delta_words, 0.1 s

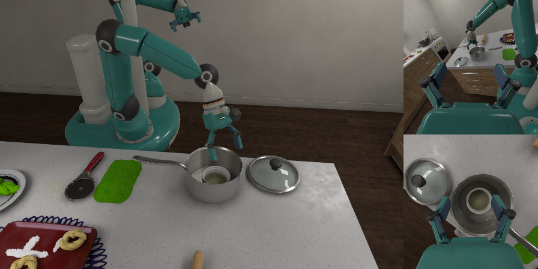R 78 537 642, 27 88 -39, -81 -1 -58, 84. L -60 311 1197, 18 10 -98, -94 32 -14, 96. Camera 677, 0 59 81, 100 0 0

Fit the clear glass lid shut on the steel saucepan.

R right 43 up 1 away 24 tipnear 1 ccw 3 close 14 L right 0
